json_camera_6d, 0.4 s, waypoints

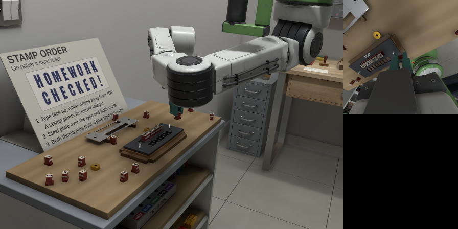R 15 -13 1135, -7 93 36, 75 -19 63, 13. Base. Camera 487, 7 -93 -35
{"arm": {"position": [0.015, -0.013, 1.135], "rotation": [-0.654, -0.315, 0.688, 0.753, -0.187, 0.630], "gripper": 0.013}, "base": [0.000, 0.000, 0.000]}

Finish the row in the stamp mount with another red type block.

{"arm": {"position": [-0.026, 0.004, 1.083], "rotation": [-0.995, -0.092, 0.044, 0.074, -0.350, 0.934], "gripper": 0.000}, "base": [0.000, 0.000, 0.000]}
